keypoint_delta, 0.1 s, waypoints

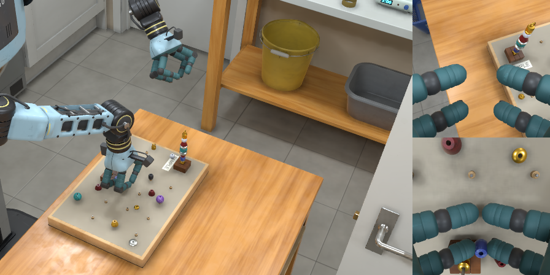R -115 1151 1078, 10 99 -4, -42 0 -91, 2, tips 19 -9 108, 19 8 107, -19 12 109, -19 -13 108. L 15 983 1315, 50 71 -50, -71 0 -70, 22, tips 19 19 109, 19 -19 109, -19 -19 109, -19 19 109. Base. Camera 2086, 6 67 74, 100 -8 0

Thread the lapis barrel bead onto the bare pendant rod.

R501491500501499504496499496t500501500i500500500m500496498r500504498 L500500500504501504497501497t500499500i500500500m500500500r500500500 B500500500
